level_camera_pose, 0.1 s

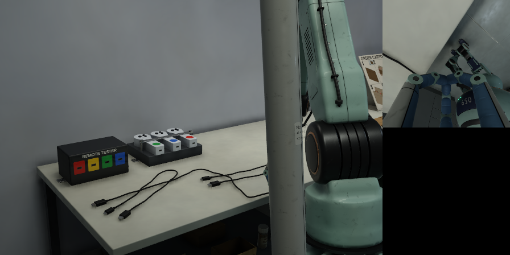R 244 497 1056, -14 98 -15, 63 -3 -78, 0, tips 0 -4 134, 6 4 135, -6 3 133. Base. Camera 525, 0 29 96, 100 -1 0
R561624514486598485563497422000t500500500i500500500m500500500 B500500500

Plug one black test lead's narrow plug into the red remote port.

R553624511485598484563497422036t500525474i469481458m530483462
